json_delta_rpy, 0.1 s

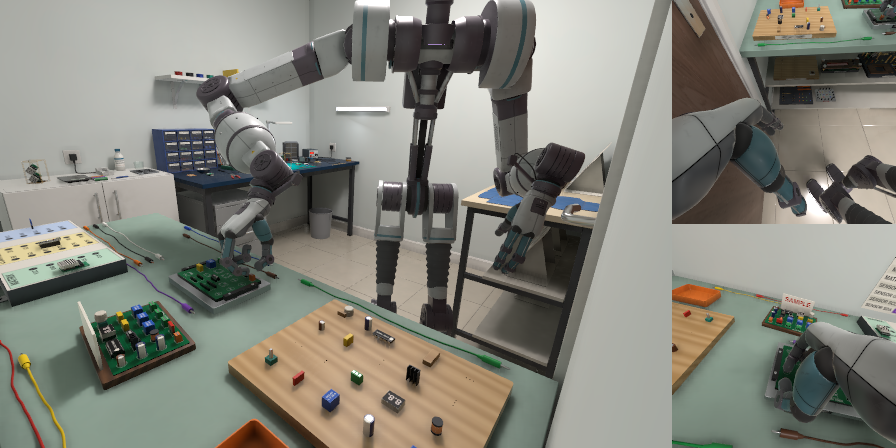R 478 -420 42, 24 25 -94, 73 -68 0, 4, tips 24 41 133, 27 76 135, 9 54 90. L 256 187 50, -40 -26 -88, -91 25 34, 119, tips 21 14 152, 30 -130 154, 6 -130 154. Base. Camera 1132 -182 376, -95 -8 -31, -9 100 2

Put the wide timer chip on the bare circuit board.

{"right": {"position": {"x": 5.9, "y": 10.2, "z": 4.7}, "grip": 0.06}}
